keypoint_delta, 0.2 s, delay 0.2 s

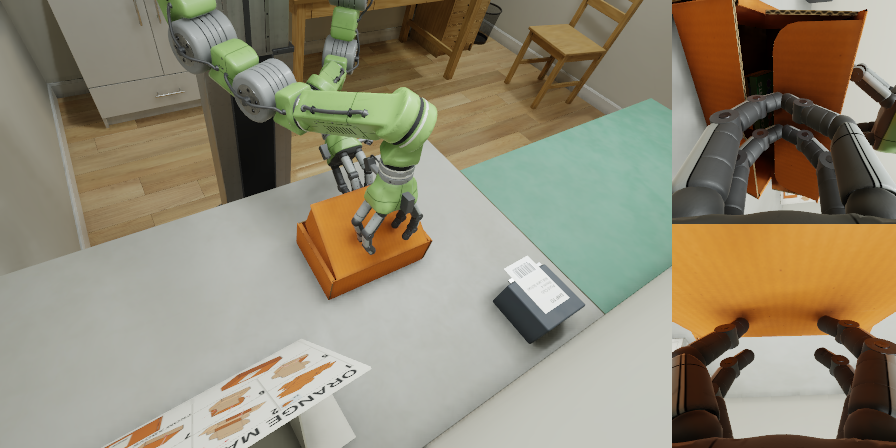R 161 579 434, 8 99 -13, 88 0 47, 65, tips 18 -41 147, 18 40 146, -18 40 147, -18 -41 147. L 124 594 550, 43 42 -79, 20 -91 -38, 0, tips 18 2 145, 18 -7 147, -18 -6 147, -18 3 146. Base. Camera 1554, 9 78 61, 99 -11 0

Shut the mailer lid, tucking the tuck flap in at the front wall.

R493519512496498494504499499t500500499i500500500m500500500r500500500 L491510516501499499501499499t500480488i500534478m500535477r500469479 B500500500
